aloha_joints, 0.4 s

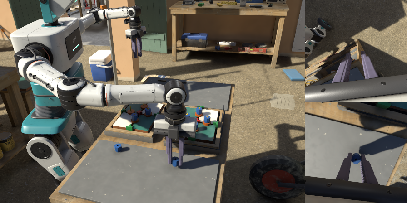R joints 84 46 -83 51 -95 89 -75, 578 -452 46, 0 0 -100, 98 -19 0, 24. L joints 102 82 -93 113 95 -98 -6, 377 411 126, 0 0 -100, 60 80 0, 29. Torso joints 366. Camera 556 -1146 659, -6 87 -48, 100 4 -4
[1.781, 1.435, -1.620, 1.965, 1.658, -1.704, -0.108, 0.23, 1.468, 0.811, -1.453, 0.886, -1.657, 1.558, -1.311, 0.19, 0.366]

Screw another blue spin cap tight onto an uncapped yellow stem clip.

[1.781, 1.435, -1.620, 1.965, 1.658, -1.704, -0.108, 0.23, 1.517, 0.923, -1.432, 1.302, -1.624, 1.652, -1.585, 0.00, 0.366]
